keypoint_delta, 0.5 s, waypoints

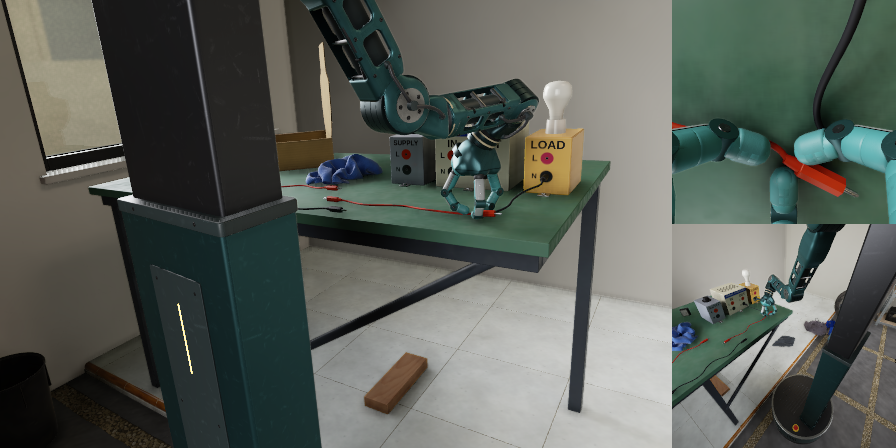R 263 306 966, -2 100 1, 81 2 -58, 18, tips 0 -19 135, 14 8 137, -14 8 137. Base. Camera 305, -2 30 95, 100 8 0

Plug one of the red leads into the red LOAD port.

R501502499514501489485500510t500509495i484491489m516490489 B500500500
